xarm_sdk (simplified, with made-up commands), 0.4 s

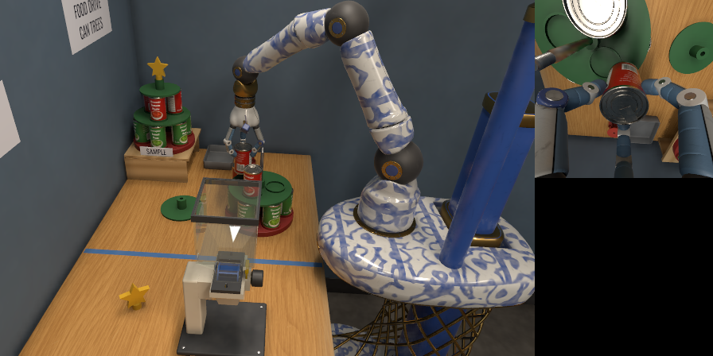R 447 -254 206, 1 0 -100, 92 -40 1, 47, tips 0 -31 146, 27 16 146, -27 16 146. Base. Camera 375 856 797, -1 -85 -53, -100 -2 5
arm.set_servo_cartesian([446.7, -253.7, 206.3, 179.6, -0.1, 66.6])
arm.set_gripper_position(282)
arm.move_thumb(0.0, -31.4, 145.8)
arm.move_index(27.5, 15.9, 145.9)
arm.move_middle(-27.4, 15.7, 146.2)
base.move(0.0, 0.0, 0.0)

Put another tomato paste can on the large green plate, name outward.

arm.set_servo_cartesian([411.0, -242.7, 196.2, 179.9, 0.2, 66.0])
arm.set_gripper_position(193)
arm.move_thumb(0.0, -18.7, 141.4)
arm.move_index(12.5, 6.9, 139.9)
arm.move_middle(-11.3, 5.0, 139.2)
base.move(0.1, -0.1, 0.0)
